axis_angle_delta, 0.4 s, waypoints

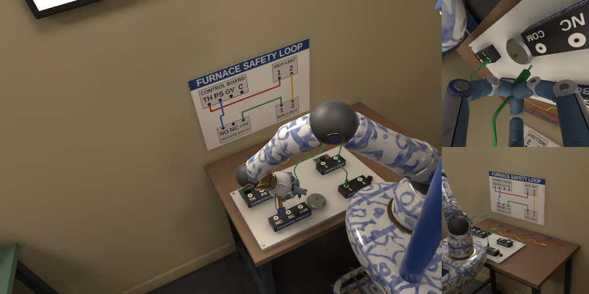R 324 230 120, 3 -70 -72, 88 36 -32, 0, tips 0 -10 133, 5 2 131, -7 6 133. Base. Camera -289 593 947, 76 -16 -63, -35 -92 -19

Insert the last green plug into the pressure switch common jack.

position: -1.6 0.2 -1.8; rotation: -0.99 0.12 -0.04 2.2; gripper: 0.0; thumb: 0.0 1.1 -0.8; index: -1.0 -0.5 -0.9; middle: 1.3 -1.0 -1.1
base: 0.0 0.0 0.0
